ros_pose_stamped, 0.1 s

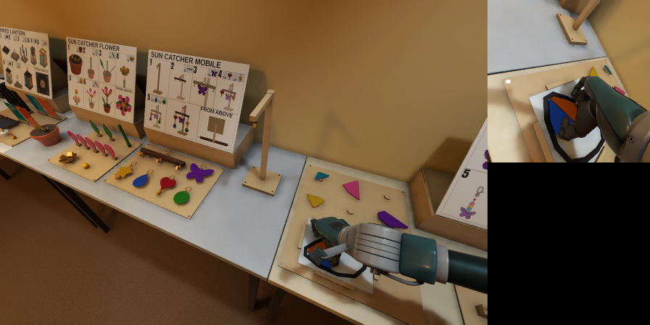R 433 -74 5, -4 -8 -100, 82 57 -8, 32, tips 15 14 108, 16 80 109, 6 44 74, -10 41 65, -21 39 59. Base. Camera 128 29 572, 66 28 -70, 40 -92 0
pose: {position: {x: 0.4332, y: -0.0745, z: 0.0048}, orientation: {x: -0.463, y: -0.885, z: 0.046, w: 0.001}}
gripper: {position: 0.0324}
thumb: {thumb_x: 0.0146, thumb_y: 0.0144, thumb_z: 0.1076}
index: {index_x: 0.0158, index_y: 0.0796, index_z: 0.1086}
middle: {middle_x: 0.0062, middle_y: 0.0438, middle_z: 0.0737}
ring: {ring_x: -0.0098, ring_y: 0.0413, ring_z: 0.0647}
little: {little_x: -0.0214, little_y: 0.0391, little_z: 0.0590}
base: {forward: 0.0000, left: 0.0000, turn_left: 0.000}

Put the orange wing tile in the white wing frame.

pose: {position: {x: 0.4328, y: -0.0748, z: 0.0073}, orientation: {x: -0.463, y: -0.885, z: 0.046, w: 0.001}}
gripper: {position: 0.0331}
thumb: {thumb_x: 0.0152, thumb_y: 0.0133, thumb_z: 0.1078}
index: {index_x: 0.0160, index_y: 0.0789, index_z: 0.1085}
middle: {middle_x: 0.0062, middle_y: 0.0439, middle_z: 0.0742}
ring: {ring_x: -0.0099, ring_y: 0.0403, ring_z: 0.0653}
little: {little_x: -0.0208, little_y: 0.0390, little_z: 0.0583}
base: {forward: 0.0001, left: 0.0000, turn_left: 0.000}
